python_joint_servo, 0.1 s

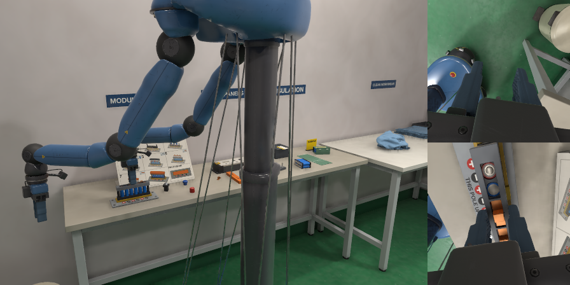R joints -19 24 63 0 -87 -35, 547 -51 99, 0 0 -100, 81 -58 0, 25. L joints 20 27 64 -7 -92 46, 551 415 132, -6 10 -99, 91 -39 -9, 40. Torso joints 831. Base. Camera -446 994 645, 45 -86 -25, -89 -46 -1
right.servo_j([-0.339, 0.418, 1.092, 0.000, -1.512, -0.607])
right.gripper.move(0.025)
left.servo_j([0.349, 0.468, 1.113, -0.117, -1.598, 0.810])
left.gripper.move(0.040)
torso.move(0.831)
base.move(0.000, 0.000, 0.000)

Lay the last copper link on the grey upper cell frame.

right.servo_j([-0.324, 0.376, 1.191, -0.003, -1.566, -0.565])
right.gripper.move(0.030)
left.servo_j([0.349, 0.466, 1.116, -0.117, -1.599, 0.810])
